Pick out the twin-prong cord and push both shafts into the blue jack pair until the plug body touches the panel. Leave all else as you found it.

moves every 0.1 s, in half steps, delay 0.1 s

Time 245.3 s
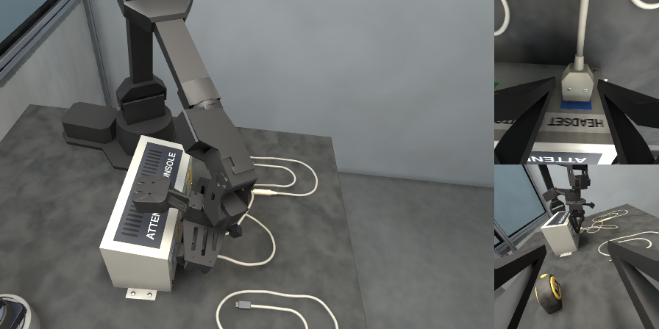C546 R498615257490510599595531506066 L489637326468595501496500400050

L517444488
L529422488489498493500
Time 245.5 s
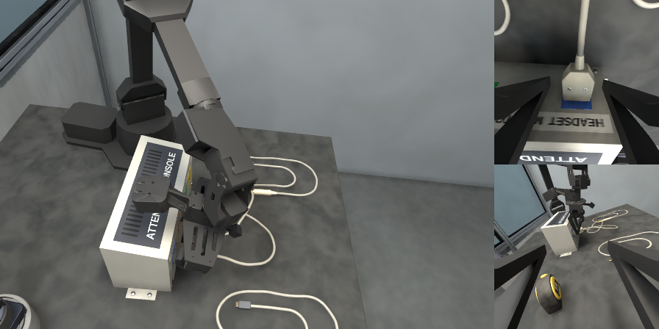C546 R498615257490510599595531506066 L489637326467594501496500400056

L537404491491498493500
L546394494493498495500
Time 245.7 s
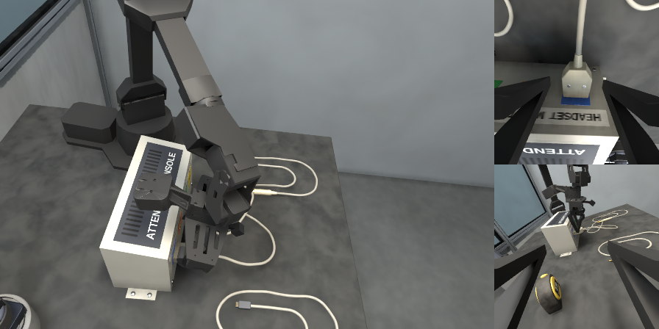C546 R498615257490510599595531506066 L491635326467595501495500400056

L552390496496500498500
L552400498498500498500
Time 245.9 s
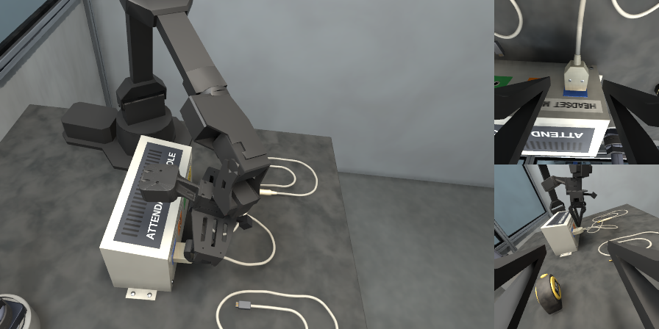C546 R498615257490510599595531506066 L493629325468595501496500400056

L546418498
L532446498
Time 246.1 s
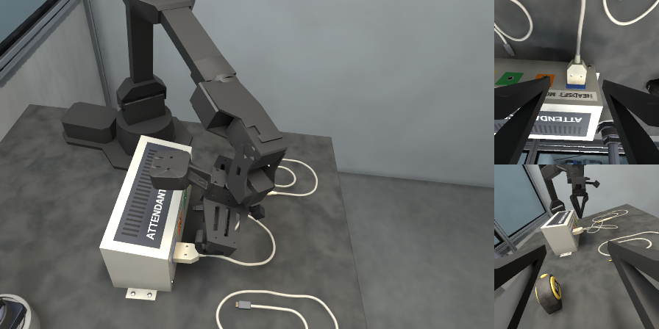C546 R498615257490510599595531506066 L497622326467595501496500400056

hold
hold
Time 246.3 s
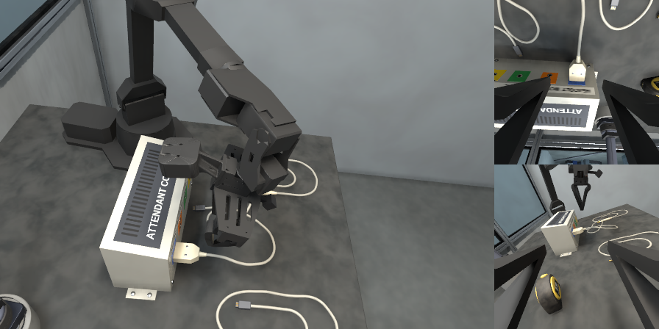C546 R498615257490510599595531506066 L500617326468595501496500400056

hold
hold
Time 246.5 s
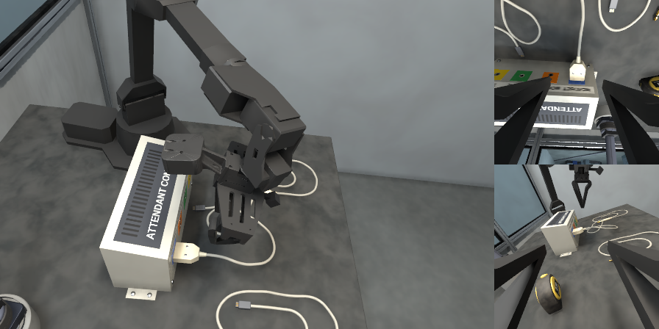C546 R498615257490510599595531506066 L501616326468595501496500400056

hold
hold
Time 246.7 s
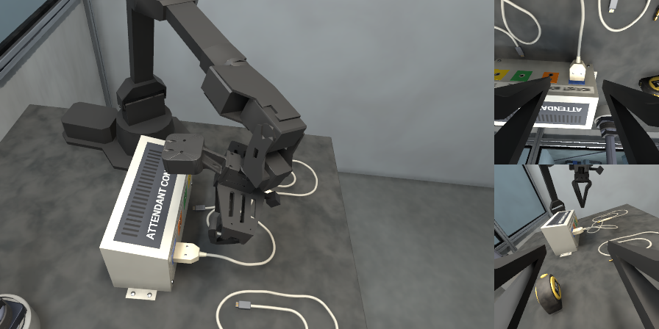C546 R498615257490510599595531506066 L501616326468595501496500400056

hold
hold
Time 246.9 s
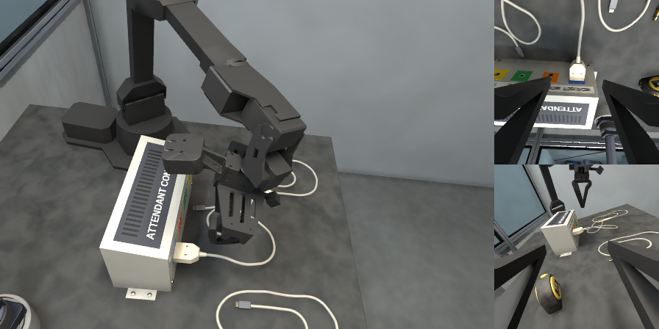C546 R498615257490510599595531506066 L501616326468595501496500400056

hold
hold
